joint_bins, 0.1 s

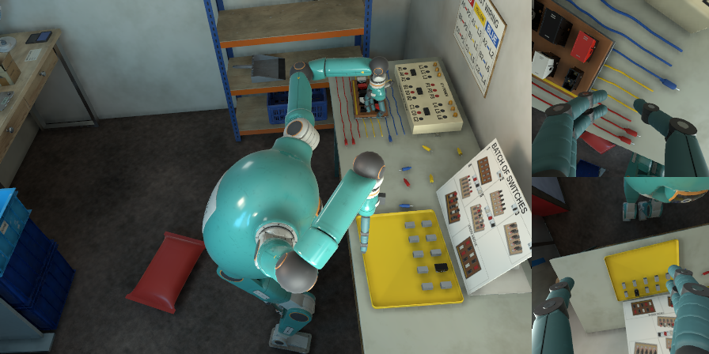R joints 8 139 67 105 -35 104 152, 319 -190 1153, 0 0 -100, 0 100 0, 126, tips 0 -75 146, 12 74 147, -12 74 147. L joints 141 129 -109 105 -85 95 -52, 347 572 909, -1 4 -100, 58 -82 -4, 36, tips 0 27 145, 12 -26 146, -12 -26 146. Torso joints 368. Base. Camera 300 -937 2188, -20 64 -74, 98 17 -12

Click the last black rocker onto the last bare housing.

127 128 128 129 128 127 128 255 128 128 128 128 128 128 128 128 128 133 119 123 139 131 124 167 72 128 128 128 128 128 128 128 128 128 129 128 128 128
